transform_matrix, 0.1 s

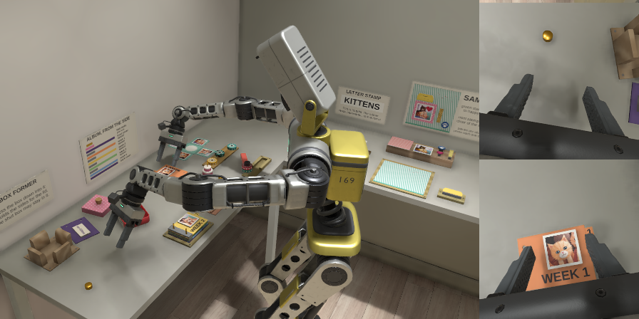R 605 -331 55, 22 53 -82, 93 -38 0, 67. L 622 222 102, 36 43 -83, 76 -65 0, 66. Base. Camera 142 1226 1007, 9 -86 -50, -99 -11 3
right matrix: 0.309 0.926 0.216 0.605 0.756 -0.377 0.534 -0.331 0.576 -0.002 -0.817 0.055; gripper: 0.067
left matrix: 0.535 0.764 0.362 0.622 0.629 -0.646 0.433 0.222 0.564 -0.004 -0.826 0.102; gripper: 0.066
base: 0.000 0.000 0.000

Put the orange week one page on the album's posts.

right matrix: 0.311 0.925 0.220 0.605 0.757 -0.381 0.531 -0.331 0.575 0.002 -0.818 0.031; gripper: 0.066
